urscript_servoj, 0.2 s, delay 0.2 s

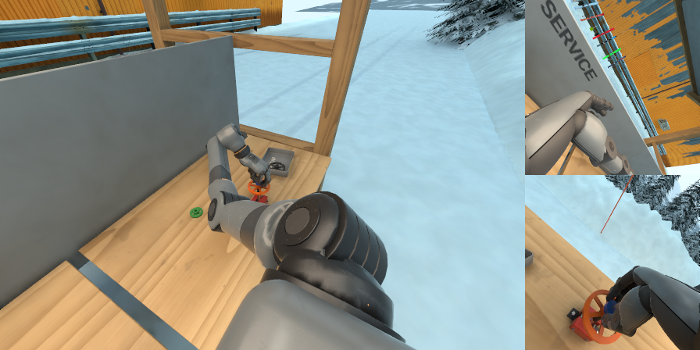R joints 47 19 67 50 -63 -113 120, 396 -616 142, 0 0 -100, -100 -7 0, 22, tips 16 26 124, 25 64 124, 6 66 125, -14 43 56. L joints 10 61 35 121 98 -59 99, 533 319 628, 31 -95 10, -92 -27 30, 96, tips 17 13 122, 29 -106 123, 6 -107 125, -18 -107 121. Torso joints 781. Base. Head -62 41. Camera 90 -75 705, 36 -67 -65, -88 -47 0
servoj([0.8220, 0.3304, 1.1711, 0.8769, -1.0932, -1.9650, 2.1009]) # right
rq_move(196) # right
set_thumb([0.016, 0.026, 0.124]) # right
set_index([0.025, 0.064, 0.124]) # right
set_middle([0.006, 0.066, 0.125]) # right
set_ring([-0.014, 0.043, 0.056]) # right
servoj([0.1794, 1.0701, 0.6144, 2.1180, 1.7086, -1.0298, 1.7198]) # left
rq_move(0) # left
set_thumb([0.017, 0.013, 0.122]) # left
set_index([0.029, -0.106, 0.123]) # left
set_middle([0.006, -0.107, 0.125]) # left
set_ring([-0.018, -0.107, 0.121]) # left
set_torso([0.781])
set_base([0.000, 0.000, 0.0000])
set_head([-1.0769, 0.7072])

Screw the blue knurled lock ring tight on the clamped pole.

servoj([0.5676, 0.0761, 0.9718, 1.3875, -1.0031, -1.6315, 1.2732]) # right
rq_move(171) # right
set_thumb([0.015, 0.022, 0.124]) # right
set_index([0.025, 0.069, 0.124]) # right
set_middle([0.006, 0.071, 0.125]) # right
servoj([0.1795, 1.0710, 0.6140, 2.1199, 1.7075, -1.0291, 1.7221]) # left
set_base([0.000, 0.000, 0.0005])
